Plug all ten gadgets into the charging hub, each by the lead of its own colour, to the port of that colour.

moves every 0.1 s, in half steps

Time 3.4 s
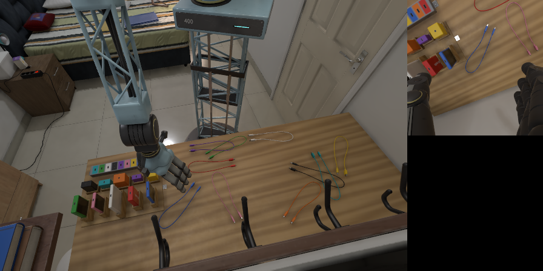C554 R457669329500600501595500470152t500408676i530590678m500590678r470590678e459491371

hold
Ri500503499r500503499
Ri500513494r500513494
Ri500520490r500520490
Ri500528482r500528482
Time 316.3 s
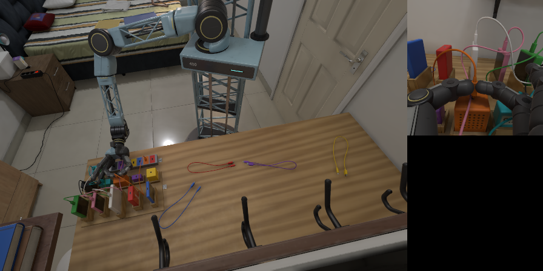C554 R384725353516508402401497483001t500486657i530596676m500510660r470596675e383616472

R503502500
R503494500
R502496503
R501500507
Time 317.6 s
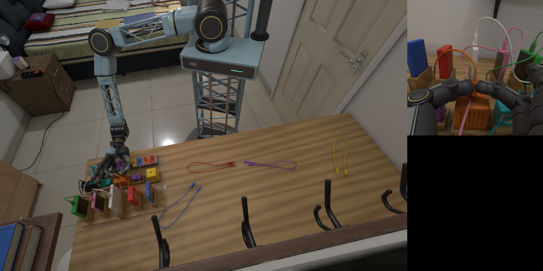C554 R383725353517508402402497483001t500486657i530596676m500510660r470596675e383616472

R503494500
R500496500
R498500497
R498504497
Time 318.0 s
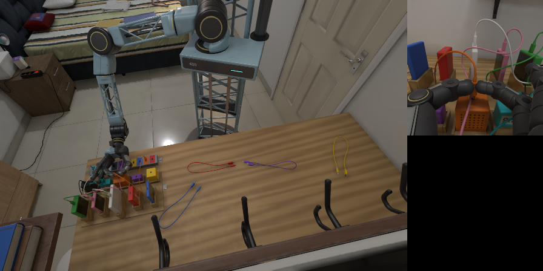C554 R383724353517509402401499483001t500486657i530596676m500510660r470596675e383614472

R500508497
R503512500
R501516502
R500516500
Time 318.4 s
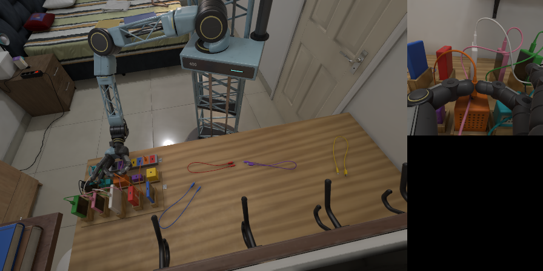C554 R383725353517508402401498483001t500486657i530596676m500510660r470595675e383616472

hold
hold
hold
hold
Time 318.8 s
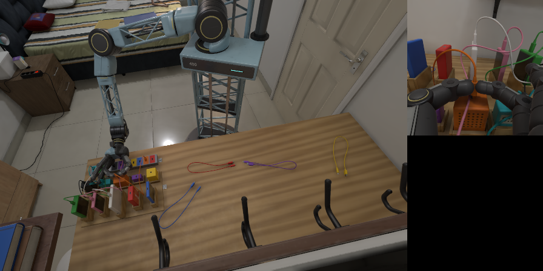C554 R383725353517508402401497483001t500486657i530596676m500510660r470595675e383616472

hold
R503512500
hold
R501514502
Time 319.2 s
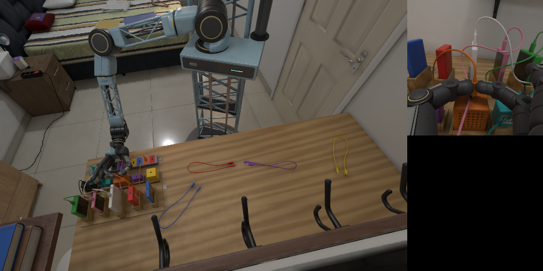C554 R383725353517508402401497483001t500486657i530596676m500510660r470596675e383616472

hold
hold
R502508499
R503504500
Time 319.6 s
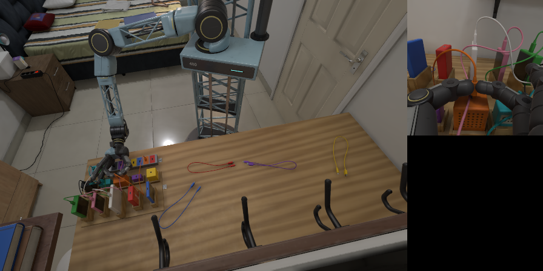C554 R383725353517509402401497483001t500486657i530596676m500510660r470596675e383616472

hold
hold
hold
R502502499509500493500
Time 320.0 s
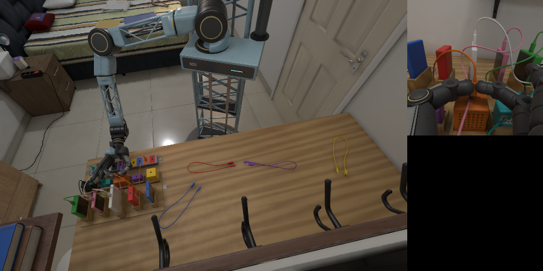C554 R383725353517509402401498483001t500486657i530596676m500510660r470596675e383616472

R503496498516500495500e493456485
R509498498514500495500
R514504499
R515506503
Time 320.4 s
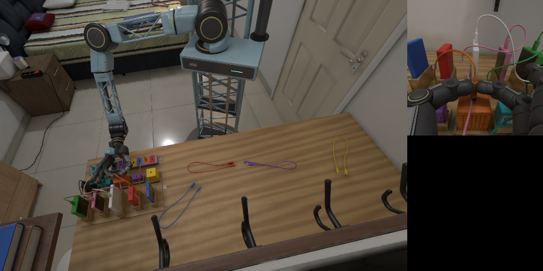C554 R385724353516516403401499483001t500486657i530596676m500510660r470597674e382609471

R518506504
hold
hold
R498504501t500520487i500499501m500468476r500495503
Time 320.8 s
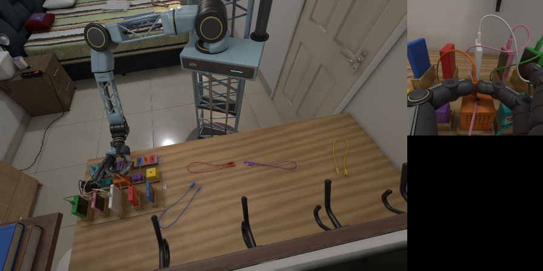C554 R386724353517516403401499483001t500486657i530596676m500510660r470601672e382609472

R493502501
R492500499
R494496499i500499500m500468475r500494503
R497498500
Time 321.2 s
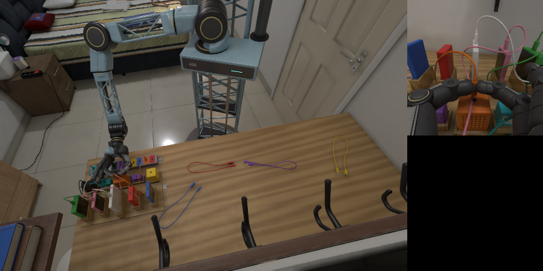C554 R384723353517516403401500483001t500486658i530594677m500510661r470597675e382609471

hold
hold
R502496499500514497500
R501492502500528497500
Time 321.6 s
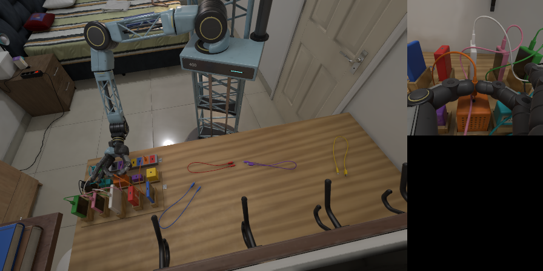C554 R384723352510516402401501490001t500486658i530594676m500510661r470596676e382609473

R501492504499534498500
R500496503500536500500e511538563
R500502500500538500500
R501504502500538500500
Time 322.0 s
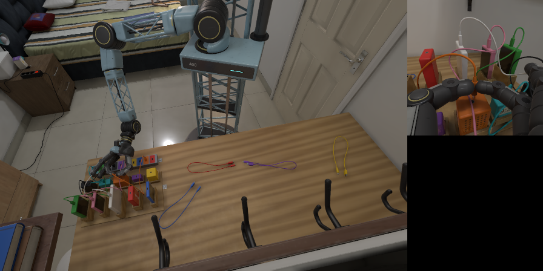C554 R383722352484516403401501516001t500486658i530594676m500510661r470594676e384616486

R501506502499536498500
R500508500500532500500
R500510500502520499500
R503508500
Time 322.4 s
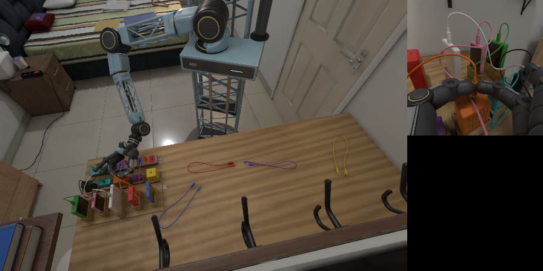C554 R383724353466516407406501534001t500486658i530594676m500510661r470594676e386625491

R508506501500502500500
R515504503
R520500503
R522500503
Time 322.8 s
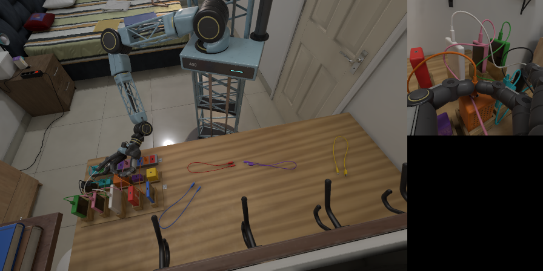C554 R386725353466516407406501535001t500486658i530594676m500510661r470594676e387626491

R524500504
R524500504
R520500503t500519488i500499500m500469477
R517502502t500516490i500496502m500473482r500496502
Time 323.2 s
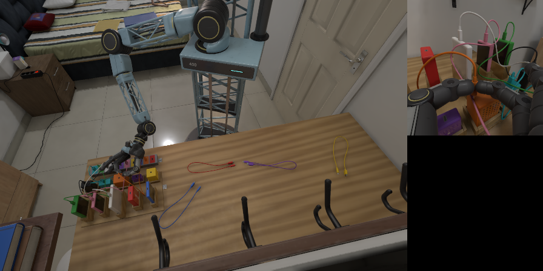C554 R390725354466516407406501535001t500486658i530594676m500510661r470594676e387627491

R511500501t500513492i500495502m500478486r500495502
Rt500512493i500498501m500479487r500497501
R494494499m500480487
R485488497t500510494i500502499m500482489r500502499
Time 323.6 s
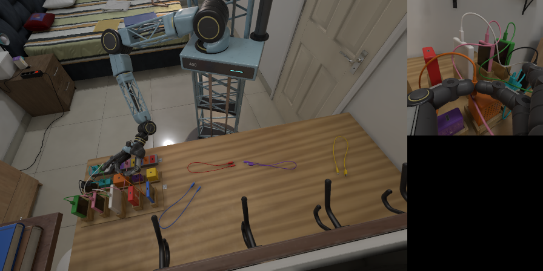C554 R391724354466516407406501535001t500486658i530591678m500510661r470591678e387627491

R474482495r500503499e498486507
R468482494i500503499e496482505
R472486496
R479492496
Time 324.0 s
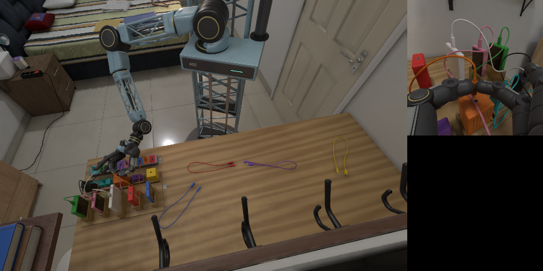C554 R385721353466516407406501535001t500486658i530594677m500510661r470593677e386623492

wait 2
R500500500
hold
R500502500
R499510506
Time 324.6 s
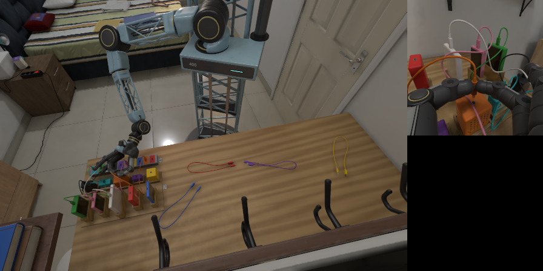C554 R384721353466516407406501535001t500486659i530594677m500510661r470593677e386623492

R497520510
R496520508
R498516504
R498510501
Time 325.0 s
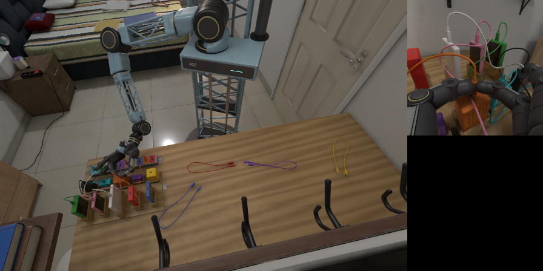C554 R383725354466516407406501535001t500486659i530594677m500510661r470593677e387625492

R500508500
hold
Rt500513492m500479486r500501499
Rt500515491i500501500m500476484
Rt500517489m500473481
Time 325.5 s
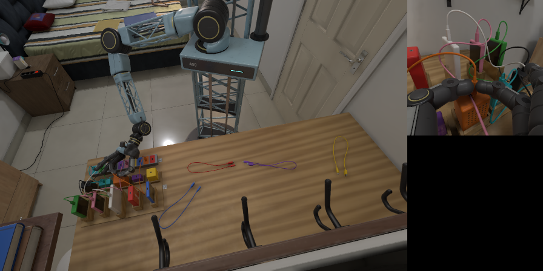C554 R383725354466516407406501535001t500486659i530595677m500510661r470594676e387626491

Rt500519487m500469477
R501502502t500521485m500467474r500501500
R503500500
R506500501
R510500503
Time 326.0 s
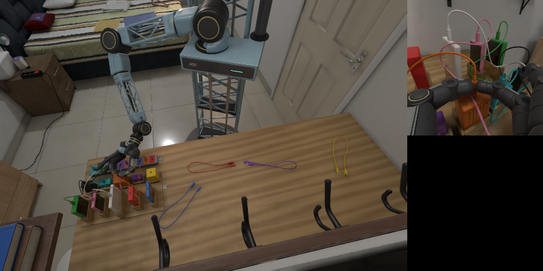C554 R384725354466516407406501535001t500486659i530595677m500510661r470595676e387626492

R512500503t500519487i500499500m500470478r500498501
R511500501t500515490i500496501m500475483r500493503
R511500501t500512492m500480487
R511500501t500511494i500497501m500482489r500497501e503508508
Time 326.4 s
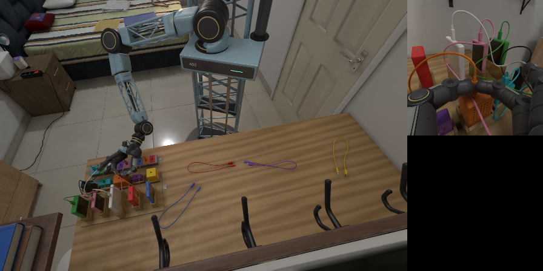C554 R386725355466516407406501535001t500486659i530591678m500510662r470589678e387626492

R512500503i500500499r500502499
R512500503
Rt500511493i500502499r500504499
Ri500503499r500503499
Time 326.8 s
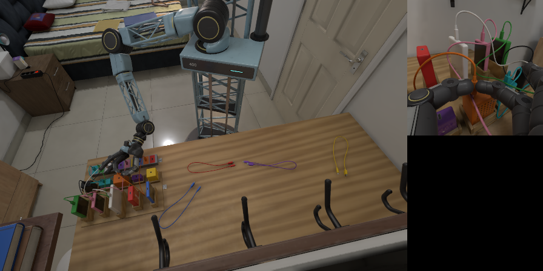C554 R388725355466516407406501535001t500485659i530593676m500510662r470594677e387627493

hold
hold
R506500498
R512500496
R514500495
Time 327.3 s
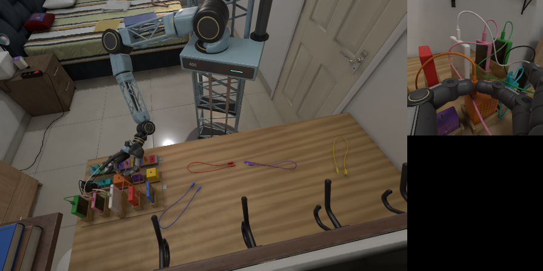C554 R389725355466516407406501535001t500485659i530594676m500510662r470594677e387627493

R514500495t500512492i500501500m500480487
R514500495t500514491m500477485r500501500
R513498497t500516490m500474482
Rt500518488m500472479
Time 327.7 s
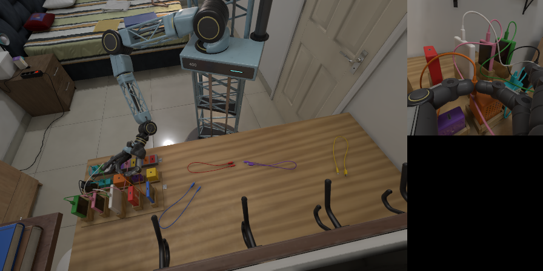C554 R392725354466517407406501534001t500486659i530595676m500510662r470595676e387628492

Rt500520486m500469476
Ri500499500m500470477r500499500
Rt500516489i500496502m500474481r500497501
Rt500513492i500494503m500479486r500495502
R499494498t500511493i500496502m500482488
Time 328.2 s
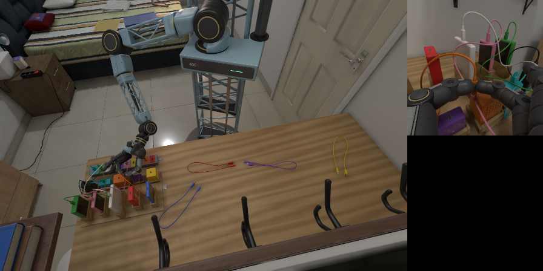C554 R392725354466516407406501535001t500486659i530591678m500510662r470592678e387628492

R494486499i500500499r500499500
R485480497i500503499r500501499
R472480494
R465486494i500503499r500503499
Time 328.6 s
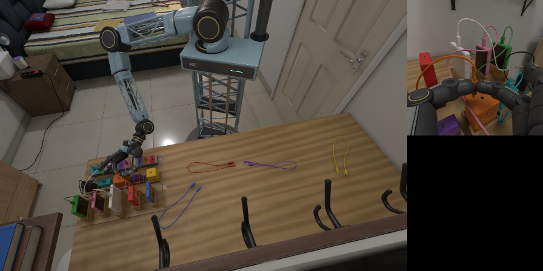C554 R388721353466516407406501535001t500486659i530593677m500510662r470592677e386624492

R465492494e500494503
R479496496e501500504
hold
hold
hold
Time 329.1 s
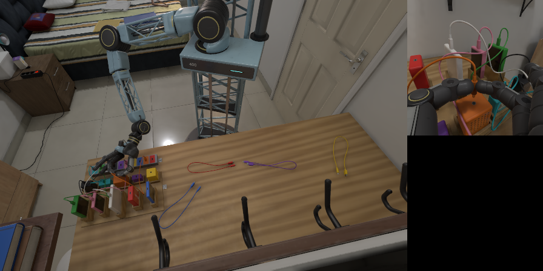C554 R384720352466516407406501535001t500486659i530594677m500510662r470594677e386623492

R500508503491500505500
R501514504485498509500
R502518503489498506500t500512492m500480487
R501518502t500514491i500501500m500477485
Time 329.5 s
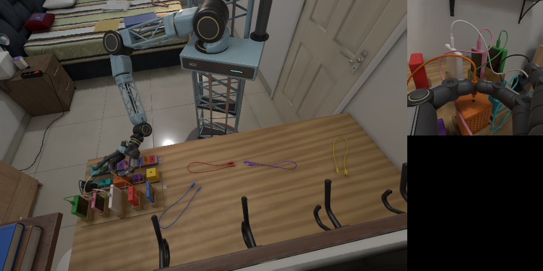C554 R384723353467509406406500534001t500486659i530594677m500510662r470594677e388630493

R500514500i500499500m500478485r500499500
R500512500t500511493m500482488
R500512500t500512492i500499500m500480487
R501512502t500514491i500501500m500477485r500501500
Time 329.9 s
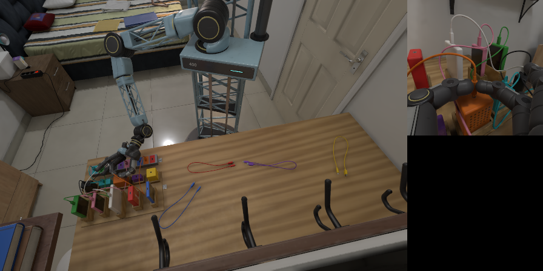C554 R384725353466509406406500534001t500486659i530593677m500510662r470593677e388632492

Rt500516490m500474482
R501508502497500500500t500518488m500472479
Rt500520486m500469476
Rt500521485m500466473
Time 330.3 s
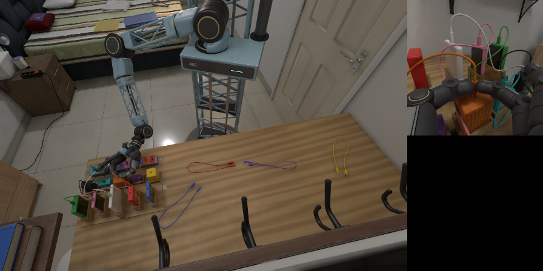C554 R384726353466508406406500534001t500486659i530594677m500511662r470595677e388632492

hold
R501510502
R501512502
hold
hold
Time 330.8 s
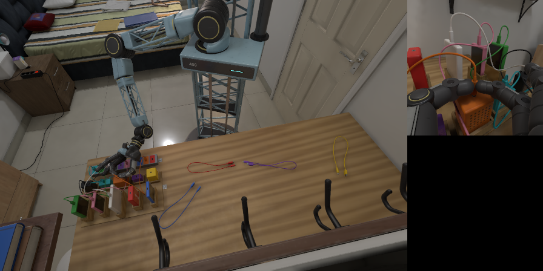C554 R384726353466509406406499534001t500486659i530594677m500511662r470595677e389633491

R501506502i500501499
R501502502t500515489i500508496m500475481r500508496
Rt500503495i500519490m500493492r500517491
R500502500500500500500t500494499i500521488m500506498r500528482
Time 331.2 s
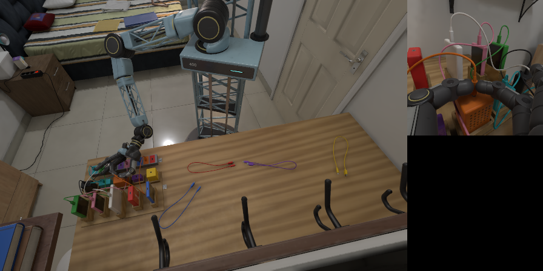C554 R384726353466509406406499534002t500485658i530607671m500511661r470605671e388632491

R499500498514500495500t500493500i500516489m500509499r500524483
R498500497526498488500t500493500i500510492m500509500r500519484
R497498492532498486500t500496500i500510491m500505500r500512489
R498496491533500487500t500499500m500501500r500507493
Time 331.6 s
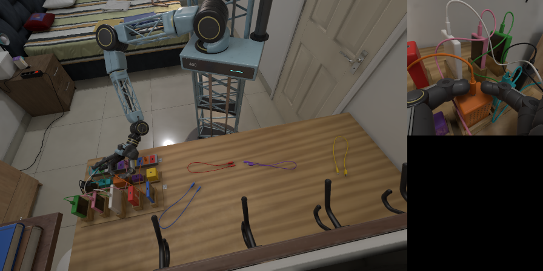C554 R383727352468529410406500534017t500479658i530621660m500519660r470626656e385620488

R501496494522500493500r500503497e487440470
hold
Rr500500499
Rr500501499
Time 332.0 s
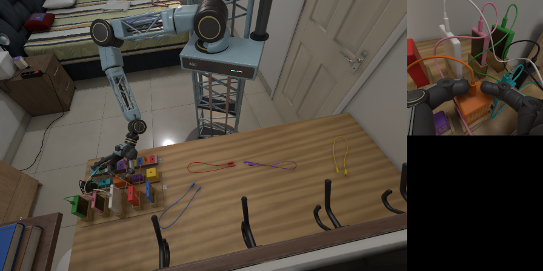C554 R383726352468536412406500534016t500479658i530624657m500519660r470624657e383613484

Rt500502500m500498500r500500499
Rt500505500m500495500r500501499
R500500500
Rt500504500m500495500
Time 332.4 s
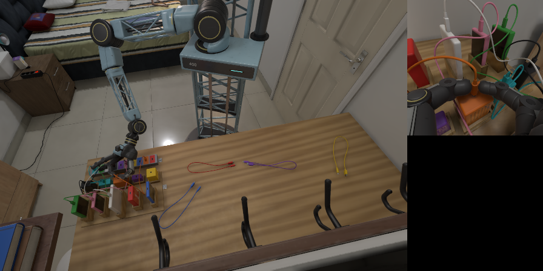C554 R383726352468536412406500534009t500483658i530624657m500515660r470622660e383613484

Rt500501500m500495500
Rt500502498i500500501m500494497
Rt500511493i500497503m500482489r500499500
Rt500519488i500493506m500472480r500496504
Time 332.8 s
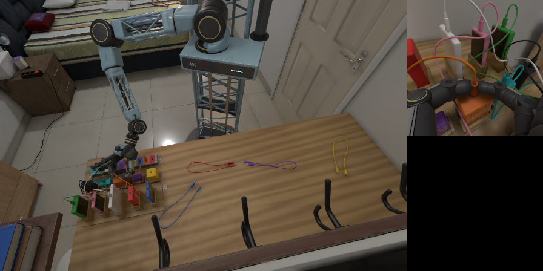C554 R383727352468536412406500534004t500484657i530623658m500512659r470620661e383613484

Rt500520487i500491507m500470478r500493506
Ri500491507r500493505
Rt500519488i500495504r500493505
Ri500497502r500493505
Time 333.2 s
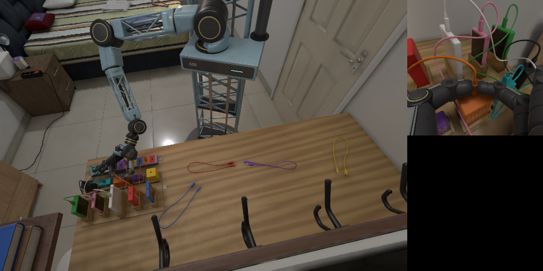C554 R383727352468536412406500534003t500485657i530609670m500511659r470612667e383613484

Rr500492505
hold
Ri500498501
Ri500496502r500495503
hold
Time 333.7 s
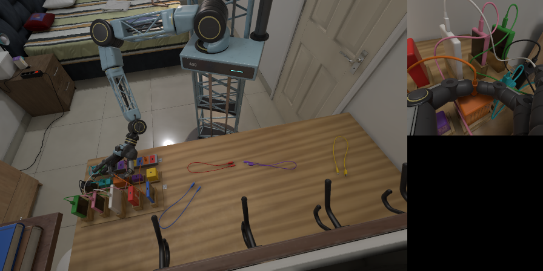C554 R383727352468536412406500534003t500485657i530606671m500511659r470605672e383613484

R500502503492500503500i500495502r500495502
R502504506486500505500i500495503r500497501
R502508506t500519488i500494503m500470479r500498501
R501514502i500494503r500496502
